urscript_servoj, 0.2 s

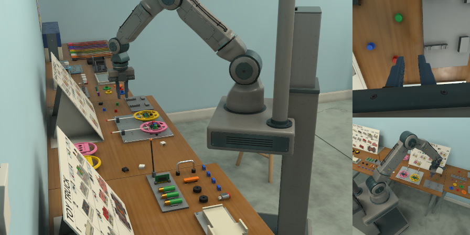R joints 1 41 -13 94 12 47 40, 603 -93 66, 0 1 -100, -86 -51 0, 22. Torso joints 471. Base. Camera -95 1601 674, 24 -90 -37, -97 -25 -3
servoj([0.0135, 0.7147, -0.2254, 1.6399, 0.2109, 0.8133, 0.7043])
rq_move(203)
set_torso([0.471])
set_base([0.000, 0.000, 0.0000])

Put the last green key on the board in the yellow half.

servoj([0.0765, 0.8178, -0.2204, 1.4701, 0.2159, 0.8748, 0.6683])
